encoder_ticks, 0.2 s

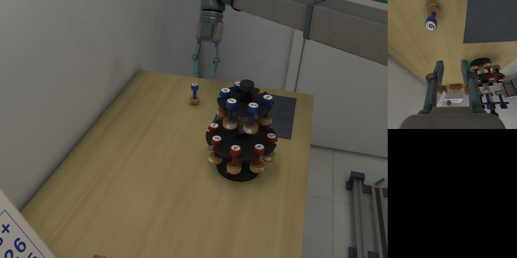R joints 36 87 212 212 21 -102 56, 762 -427 137, 0 43 -90, -100 1 0, 36. Torso joints 715. Base. Camera 526 562 664, 21 -79 -58, -96 -27 1
2462,3043,212,212,2283,884,2685,36,715,0,0,2048

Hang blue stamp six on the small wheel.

2470,3026,237,238,2275,899,2666,36,715,0,0,2048
